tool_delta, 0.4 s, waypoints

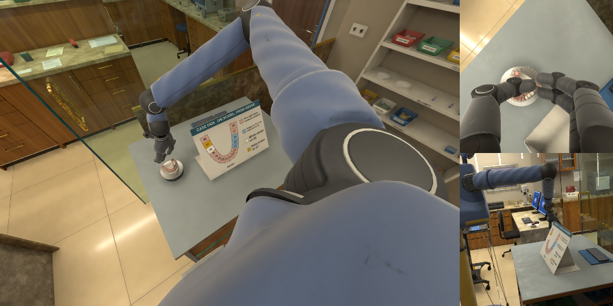R -335 720 550, -23 96 18, 30 -11 95, 0, tips 0 -12 159, 15 8 160, -15 12 161. Base. Head -45 52. Camera 1725, 0 79 61, 100 0 0

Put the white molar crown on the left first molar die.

R499457508503502493501t500503498i500500500m500496498 B500500500
